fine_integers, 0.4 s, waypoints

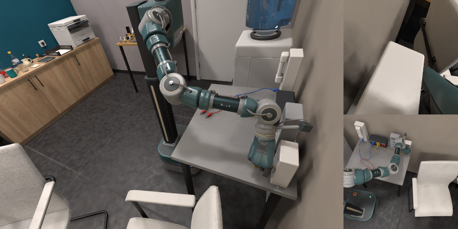R 589 -495 28, 26 20 -94, -23 -94 -26, 0, tips 9 38 103, 19 56 107, 7 45 62, -10 43 56, -22 42 51. Base. Camera 474 -905 624, -38 67 -64, 92 36 -17
58871,-49542,2784,-28619,3838,-3513,0,876,3844,10339,1863,5620,10743,658,4525,6229,-1011,4294,5593,-2206,4211,5072,0,0,0

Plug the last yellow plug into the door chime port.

60401,-48516,3089,-28525,3655,-3785,0,2060,5828,9074,2385,3381,9127,660,4528,6222,-1022,4317,5585,-2169,4213,5061,2,-11,-11
